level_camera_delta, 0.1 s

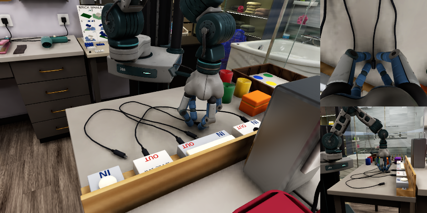R 131 341 481, 0 100 0, 95 0 31, 29, tips 0 -24 158, 23 0 158, 0 24 158, -23 0 158. Base. Camera 360, 3 53 85, 100 -5 0

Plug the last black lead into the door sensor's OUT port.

R500500500500500500487t500506500i494500500m500491500r506500500 B500500500
